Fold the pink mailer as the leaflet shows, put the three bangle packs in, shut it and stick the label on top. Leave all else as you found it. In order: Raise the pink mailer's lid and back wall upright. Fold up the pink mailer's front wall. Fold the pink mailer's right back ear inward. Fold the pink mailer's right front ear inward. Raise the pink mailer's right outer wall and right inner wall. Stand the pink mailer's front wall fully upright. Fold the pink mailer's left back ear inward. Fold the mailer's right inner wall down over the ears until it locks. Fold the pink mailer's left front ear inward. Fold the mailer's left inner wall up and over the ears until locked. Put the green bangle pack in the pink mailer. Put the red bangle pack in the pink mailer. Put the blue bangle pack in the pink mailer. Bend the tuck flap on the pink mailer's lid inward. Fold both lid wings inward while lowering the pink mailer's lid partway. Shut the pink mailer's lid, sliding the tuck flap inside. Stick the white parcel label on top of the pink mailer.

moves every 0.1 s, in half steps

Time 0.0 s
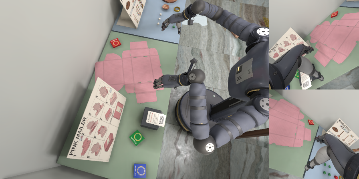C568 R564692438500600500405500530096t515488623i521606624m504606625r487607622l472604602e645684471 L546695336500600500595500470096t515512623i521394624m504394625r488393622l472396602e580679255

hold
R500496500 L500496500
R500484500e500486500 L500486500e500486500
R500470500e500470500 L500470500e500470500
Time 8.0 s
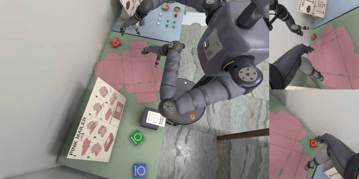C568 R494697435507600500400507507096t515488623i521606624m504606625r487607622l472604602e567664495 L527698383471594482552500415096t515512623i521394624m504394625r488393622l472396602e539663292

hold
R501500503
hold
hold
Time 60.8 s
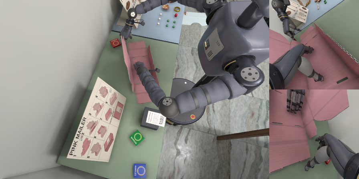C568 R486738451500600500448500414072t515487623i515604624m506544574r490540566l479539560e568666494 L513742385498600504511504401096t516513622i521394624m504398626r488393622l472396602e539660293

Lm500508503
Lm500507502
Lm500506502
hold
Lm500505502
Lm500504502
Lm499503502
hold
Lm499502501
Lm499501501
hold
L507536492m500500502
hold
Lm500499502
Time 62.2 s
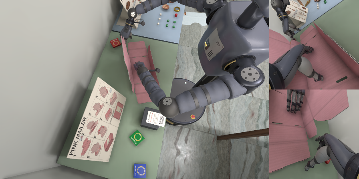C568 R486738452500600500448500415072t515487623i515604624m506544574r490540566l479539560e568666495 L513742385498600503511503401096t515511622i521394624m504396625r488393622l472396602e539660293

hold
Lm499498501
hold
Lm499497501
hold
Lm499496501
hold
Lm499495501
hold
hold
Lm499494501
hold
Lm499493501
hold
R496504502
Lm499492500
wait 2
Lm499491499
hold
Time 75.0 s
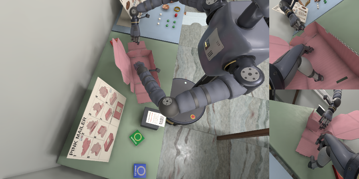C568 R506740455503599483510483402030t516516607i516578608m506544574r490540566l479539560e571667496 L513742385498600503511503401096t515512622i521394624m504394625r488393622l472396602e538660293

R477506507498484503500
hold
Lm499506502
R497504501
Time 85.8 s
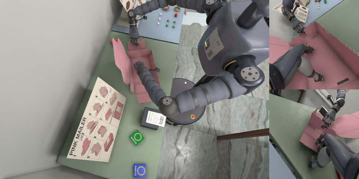C568 R505745456502598483515483403030t515516607i516579608m506544574r490540566l479539560e566671491 L513742386498600503511504401096t516513622i521394624m504398625r488393622l472396602e538660293

Lm501518503
Lm501517503
Lt502495501m501516503
Lm500515503
Lm500514503
Lm500513503
Lm500512503
Lm500511502
hold
Lm501510502
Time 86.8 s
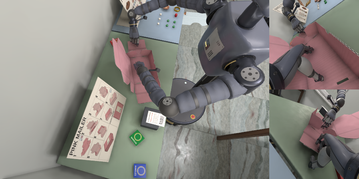C568 R505745455502599483515483403030t515516607i516579608m506544574r490540566l479539560e566671491 L513742386498600504511504401096t516513622i521394624m504398626r488393622l472396602e539660293

Lm501509503
R497502489498500499500 Lm501508503
R499502478497500498500 Lm500507503
R500504472496500500500 Lm500507502
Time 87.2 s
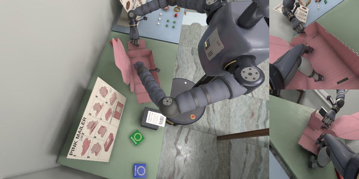C568 R505745452503598481515481403030t515516607i516579608m506544574r490540566l479539560e567671491 L513742385498600504511504401096t516512622i521394624m504397626r488393622l472396602e539660293

R499502471496500500500 Lm500506502
R497488477497500498500 Lm500505502
R499470483497500498500e503482511
R498454485487500499500 Lm500504502
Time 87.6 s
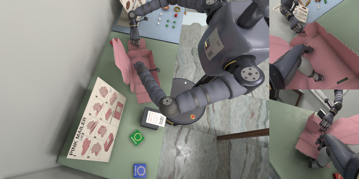C568 R506741448503598479515479403031t515516607i516579608m506544574r490540566l479539560e567670492 L513742385498600503511504401096t516512622i521394624m504397626r488393622l472396602e539660293

R497444482474500496500 Lm500503502
R499446478469500493500t501500500
R499450474466500494500 Lm500502502
R500454469465500495500
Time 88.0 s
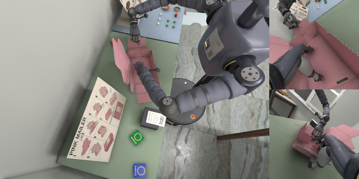C568 R507727441506589456514455412031t516515607i516579608m506544574r490540566l479539560e569670493 L513742385498600503511503401096t516512622i521394624m504397625r488393622l472396602e539660293

R499458467465500495500 Lm500501502
R500464465466500494500
R500468461466500494500 Lm500500502
R502472450473500495500e505528489
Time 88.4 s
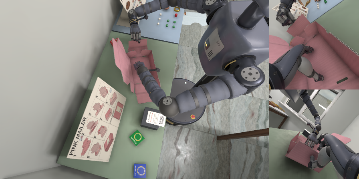C568 R508717432509575435512434426031t516515607i516579608m506544574r490540566l479539560e569673492 L513742385498600503511503401096t516511622i521394624m504396625r488393622l472396602e539660293

R504476439481500496500e510534487 Lm500499502
R505486430490500497500
R504496423 Lm499498502
R505508421498500499500t499500500
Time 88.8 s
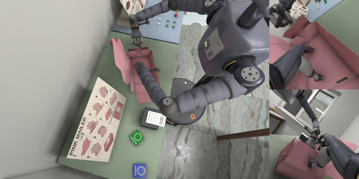C568 R511714416511571431511430430030t516516607i516579608m506544574r490540566l479539560e571679489 L513742385498600503511503401096t516511622i521394624m504396625r488393622l472396602e538660293

R505518426 Lm499497502
R502516454
R496508488500500500500
R486498531509500501500t500499500 Lm500497501
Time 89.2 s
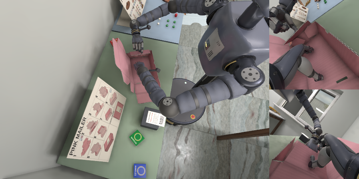C568 R512715408511572431511430429030t515517607i516579608m506544574r490540566l479539560e570682487 L513742385498600503511503401096t516510622i521394624m504395626r488393622l472396602e539660293

R478490566521500504500t500498500e498458527 Lm500496501
R475488581526500504500e497450531
R475492583527500502500 Le500514512
R474498582527500502500 Lm499495500
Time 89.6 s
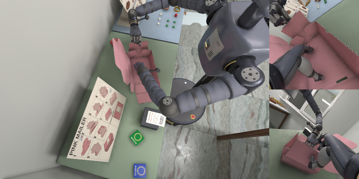C568 R508713426508584447513446417031t515515607i516579608m506544574r490540566l479539560e570673492 L513742385498600503511503401096t516510622i521394624m504395626r488393622l472396602e538659293

R474500582527500502500
R476490579527500502500t501500500
R476474574528500503500 Lm499494500
R476462570528500503500 Lm499494501
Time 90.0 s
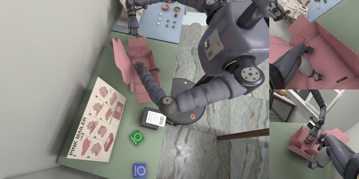C568 R503709444505594465514465407031t516515607i516579608m506544574r490540566l479539560e569666495 L513742385498600502511503401096t516510622i521394624m504395625r488393622l472396602e538659293

R480458565526500504500
R484472542516500500500 Lm499494501
R491492515
Lm499493500
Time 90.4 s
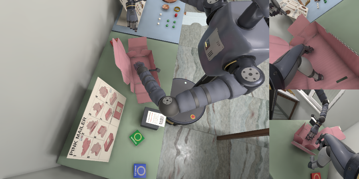C568 R501703451504597475514474404031t516515607i516579608m506544574r490540566l479539560e568661497 L513742385498600503511503401096t516510622i521394624m504395625r488393622l472396602e538659293

R493506500500500500500
hold
hold
R495504501 Lm499492500
hold
hold
hold
hold
hold
Lm499491500
hold
hold
hold
Lt503499500
Lm498490500
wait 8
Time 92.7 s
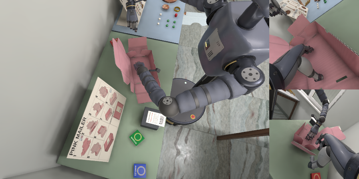C568 R501703451504597475515474404031t516515607i516579608m506544574r490540566l479539560e568661497 L513742385498600503511503401096t516509622i521394624m504394626r488393622l472396602e538659293

Lm498490499
hold
hold
Lm500498500
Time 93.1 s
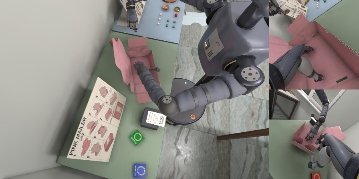C568 R501704451504597475514474404031t516515607i516579608m506544574r490540566l479539560e568661497 L513742385498600501511501401096t516510622i521394624m503386624r488393622l472396602e538659294

Lm500501501
Lm500504502
Lm501507502
Lm501509503
R494504499 Lm501511503
Li499500500m501512503
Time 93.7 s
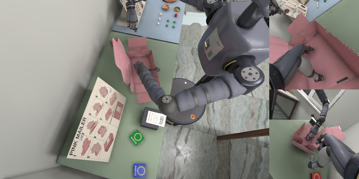C568 R501704451504597475514474404031t516515607i516579608m506544574r490540566l479539560e568661497 L513742385498600501511501401096t516511622i521394624m503384623r488393622l472396602e538659294

Lm501514503
R495502501 Lm502516504
Lm502517504
Lm502519504
R496504500 Lm502521504
Lm502522504
Li500499499m502524504
Lm502525503
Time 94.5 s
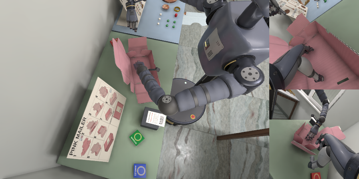C568 R501704451504597474514474404031t516515607i516579608m506544574r490540566l479539560e568661497 L513742386498600502511502401096t516513621i521395624m503387624r488393622l472396602e538659294

Li500498499m502526503
Lm502525503
Li500500501m501524503
Lt502495501m501523503
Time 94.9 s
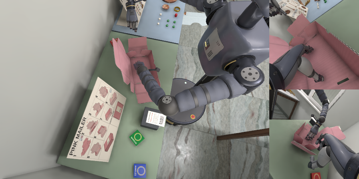C568 R501704451504597475514474404031t516515607i516579608m506544574r490540566l479539560e568661497 L513742386498600502511503401096t516513621i521393624m505394624r488393622l472396602e538659294

Lm501522503
Lm501520503
Lm501519503
Lm500519503
Lm500518504
hold
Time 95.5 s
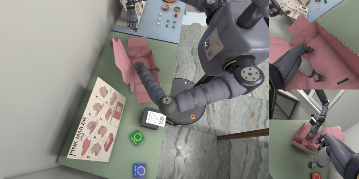C568 R501704451504597475514474404031t516515607i516579608m506544574r490540566l479539560e568661497 L513742386498600503511503401096t516513621i521396625m505396625r488393622l472396602e538659294

hold
Lt502495501m500517503
hold
hold
Lm500516503
Lt501495501
Lm500515503
hold
hold
Lm500514502
hold
hold
Lm500513502
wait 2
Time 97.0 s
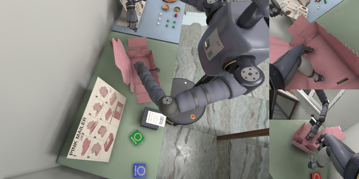C568 R501704451504597475514474404031t516515607i516579608m506544574r490540566l479539560e568661497 L513742386498600503511504401096t516513622i521396625m504395625r488393622l472396602e538659294

Lm501512503
hold
Lm501511503
hold
Lm500511503
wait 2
Ri500501501
Rt501497507i500506509m499500510r500500503 Lm500510503
Rt503489514i501516516m498511531r500500521l502496510
Rt498480515i503519514m498540546r497523548l500507535
Rt496479508i505518506m498553538r497552551l495538547
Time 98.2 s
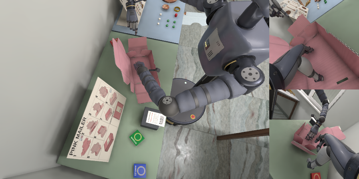C568 R501704451504597475514474404058t518503621i517596624m504556608r489542593l480535575e568661497 L513742385498600503511503401096t516512622i521396625m504395626r488393622l472396602e538659293

Rt498485502m500547518r497563530l491566529
Rt500493499m500527502r501539507l494551508 Lm500509502
Rt500497500i501501500m500512499r501520497l498525495
Rl500510495
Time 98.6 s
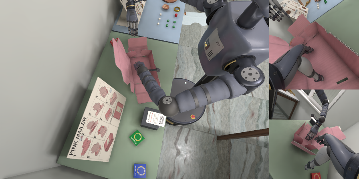C568 R501704451504597475514474404096t515488623i521606624m504604625r488602623l472598606e568661497 L513742385498600503511503401096t516512622i521396625m504394625r488393622l472396602e538659294

hold
hold
R491514530t500507501i500497501m500497500r500496500l500497502
R486528557t500516501i500488501m500489500r500487500l500491505e493498496 Lm500508503
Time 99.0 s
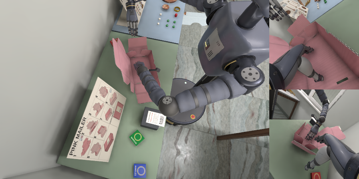C568 R501704454503597475514474404096t515490623i521604625m504605625r488606621l472603603e568661497 L513742385498600503511503401096t516512622i521396625m504394625r488393622l472396602e538659294

R485552559t500515501i500488501m500488500r500487500e487506490
R489570542t500512500i500490499m500488500r500488500l501491504e488518486
R493574515t500511500i500491499m500488500r500487500l501491503e490524485
R497562486498500499500t500507500i500489500m500488500r500489500l500490502
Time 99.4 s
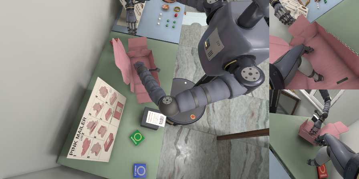C568 R499717462504597474514474405066t515508624i521589625m504589625r488588621l473591609e566664494 L513742385498600503511503401096t516512622i521396625m504394625r488393622l472396602e538659294

R501540456488500497500t500505500i500494500m500495500r500495500
R503518434476500497500i500495500m500495500r500497500l500496500
R505508421470500496500t500507500m500499500 Lm499508503
R509508416468500495500t501517498i500492499m500496499
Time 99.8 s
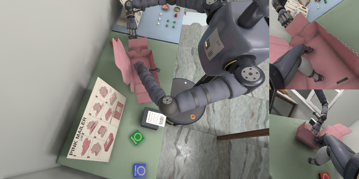C568 R501722449506591460514459410052t515514624i521581625m504581626r488581621l472583609e566671491 L513742385498600503511503401096t516512622i521396625m504394625r488393622l472396602e538659294

R506506420468500495500t502526495i500487499m500493499e500530484
R504506423470500496500t500494500i500502500m500499500e499528483 Lm500507503
R504506428477500495500m500502501
R504508435488500497500t499485502i500506501m500502501r500498500l500498500
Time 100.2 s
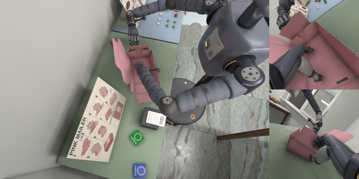C568 R504722431509581441512441420043t515520624i521577625m504578625r488581621l473583609e566677487 L513742385498600503511503401096t516512622i521396625m504394625r488393622l472396602e538659294

R504508444498500499500t500494500i500502500m500501500r500499500l500499500
R502510454506500501500i500502500 Lt502497501
R498516473515500502500t500499500m500501500
R495518492522500502500
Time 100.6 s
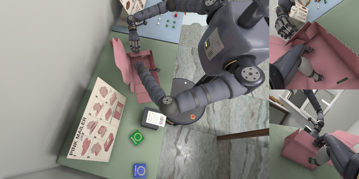C568 R506724421508583445513444418050t515514624i521579625m504579625r488580621l472582609e567679487 L513742385498600503511503401096t516512622i521396625m504394626r488393622l472396602e538659294

R492514516524500503500 Lm500506502
R491510534522500502500
R490510543521500501500i500499500
R489508542520500502500m500496500e500476516
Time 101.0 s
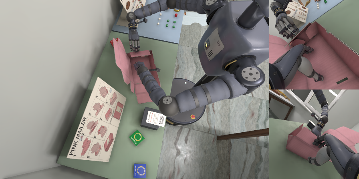C568 R505724427506591458514458411052t515514624i521580625m504582625r488580621l472582609e567675489 L513742385498600503511503401096t516512622i521396625m504394625r488393622l472396602e538659294

R490510536516500500500m500496500e500480512 Lm500505502
R491512527512500500500m500499500e499488506
R493516515
R495520504503500499500
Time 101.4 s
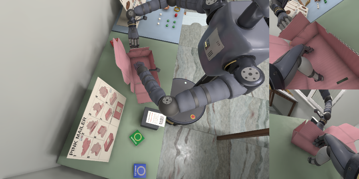C568 R504726433505594466515466407050t515514624i521579625m504579625r488580621l472582609e567672491 L513742385498600503511503401096t516512622i521396625m504394625r488393622l472396602e538659294

R495512492 Lm499505502
R496502484
R497500477497500498500m500501500
R498502476492500498500 Lt503497501
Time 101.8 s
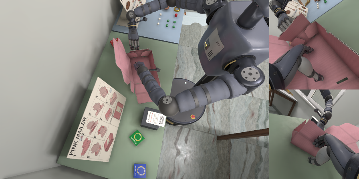C568 R504727430505594465514465407049t515514624i521579625m504577625r488580621l472582609e566673490 L513742385498600503511503401096t516512622i521396625m504394625r488393622l472396602e538659294

R499506474489500498500m500503500 Lm500504503
R499508471487500499500m500504501
R500512469488500497500i500504500m500506501
R498510468489500498500t500502500i500504501m500506502r500499500l500498500
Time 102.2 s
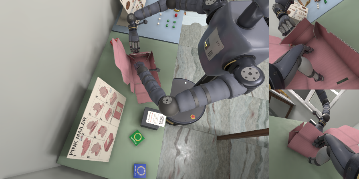C568 R505728425506590457513457411046t515514624i521575625m504574624r488579621l472582609e567676488 L513742385498600503511503401096t516512622i521396625m504395625r488393622l472396602e538659293

R498502476485498498500i500505501m500507502 Lm499503502
R496492484480498498500i500507501m500508502l500499500
R496488488479500496500m499509502 Lm499502502
R496488491480500495500i500508501
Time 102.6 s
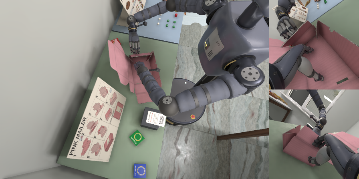C568 R505725422508584446513445417048t515516624i521578625m504580626r488579621l472580609e567679486 L513742385498600503511503401096t516512622i521396625m504395625r488393622l472396602e538659294

R497496498488500497500i500504500
Ri500499500
Ri500497500m500501501 Lt503497500
Rm500501500 Lm500502502
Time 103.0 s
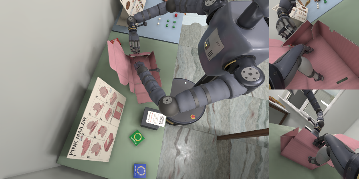C568 R506724421508580441513441421050t515516624i521581626m503581626r488579621l472581609e567680486 L513742385498600503511503401096t516511622i521396625m504394625r488393622l472396602e538659294

Rm501500500
hold
R496506500m501500500
Rm500499500
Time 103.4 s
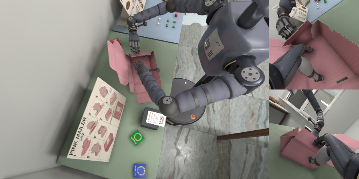C568 R505724421508581441513441420049t515516624i521578626m504580626r488579621l472581609e567680486 L513742385498600503511503401096t516511622i521396625m504393625r488393622l472396602e538659293

Lm499503502
Rm500498500
hold
Rm500498500
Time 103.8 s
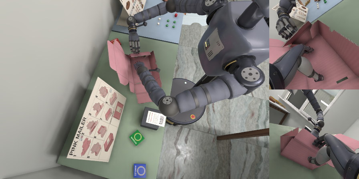C568 R506724421508580441513441420048t515516624i521578626m504580626r488579621l472581609e567680486 L513742385498600503511503401096t516511622i521396625m504393625r488393622l472396602e538659293

Rm500498500
hold
Ri500500499
Rm500498499
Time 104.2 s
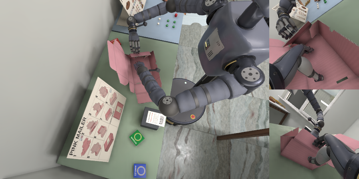C568 R506724421508580441513441421048t515516624i521578625m504579626r488579621l472581609e567680486 L513742385498600503511503401096t516511622i521396625m504393625r488393622l472396602e538659294

hold
Ri500500501m500498500
hold
hold
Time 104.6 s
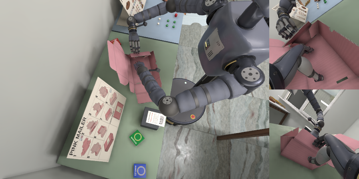C568 R506724421508580441513441421047t515516624i521578626m504577625r488579621l472581609e567680486 L513742385498600503511503401096t516511622i521396625m504393625r488393622l472396602e538659293

hold
Rm500501500
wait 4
Ri501500499
hold
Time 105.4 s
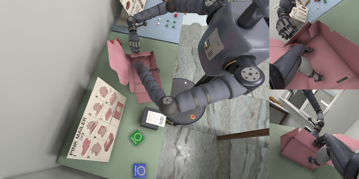C568 R506724421509580441513441420047t515516624i521578625m504578625r488579621l472581609e567680486 L513742385498600503511503401096t516511622i521396625m504393625r488393622l472396602e538659293

hold
Lm499504502
hold
Ri499500501
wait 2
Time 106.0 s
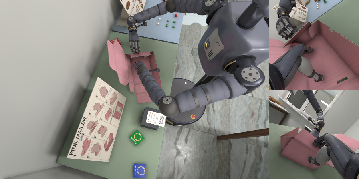C568 R506724421508580441513441421047t515516624i521578626m504578625r488579621l472581609e567680486 L513742385498600503511503401096t516511622i521396625m504393625r488393622l472396602e538659294

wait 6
Ri500500499
hold
hold
hold
hold
Ri500500501
hold
hold
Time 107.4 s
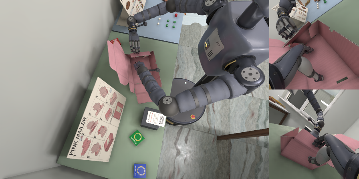C568 R506724421508580441513441421047t515516624i521578625m504578625r488579621l472581609e567680486 L513742385498600503511503401096t516511622i521396625m504393625r488393622l472396602e538659294

hold
hold
hold
hold
hold
hold
hold
hold
hold
Ri500499499
hold
hold
hold
hold
Ri500501501
hold
Rm500501501
hold
hold
Lm500504502
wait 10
Ri500501499
hold
hold
Ri500500501
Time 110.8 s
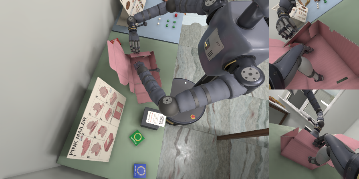C568 R506724421508580441513441421048t515516624i521579625m504578625r488579621l472581609e567680486 L513742385498600503511503401096t516511622i521396625m504393625r488393622l472396602e538659294

hold
Rm500500499 Lm499505503
Ri500499500
hold
Rm500500501 Lm499505502
Rm500500501
hold
hold
hold
hold
hold
Ri500499499
hold
Ri500499500
hold
Ri500501500
Ri500501500
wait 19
Lm500504503
hold
hold
